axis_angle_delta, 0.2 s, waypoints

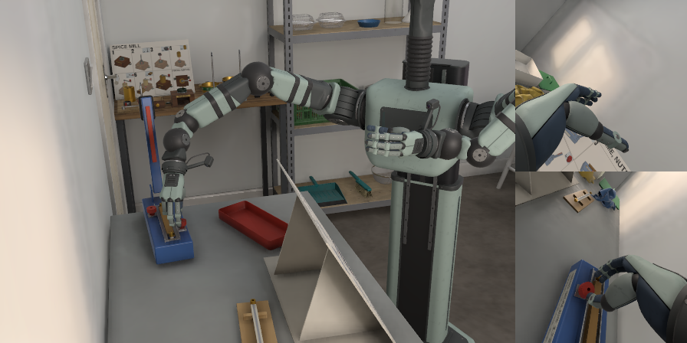R 605 -413 93, 1 0 -100, 89 46 1, 29, tips 11 20 103, 20 62 105, 5 61 105, -9 34 55. L 484 51 355, 37 -91 18, -91 -39 -10, 81, tips 13 10 103, 18 -89 104, 3 -89 105, -11 -90 102. Base. Camera 1607 508 755, -77 -52 -37, -54 84 -4

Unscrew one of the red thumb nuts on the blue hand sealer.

right position: -0.6 -0.5 -0.9; rotation: 0.01 0.00 -1.00 48.8; gripper: 3.8; thumb: 0.3 -0.9 0.2; index: 0.0 0.0 0.0; middle: 0.0 -0.1 -0.1; ring: 0.0 0.0 0.0
left position: 0.1 -0.1 0.0; rotation: 1.00 -0.02 -0.03 0.1
base: 0.0 0.0 0.0
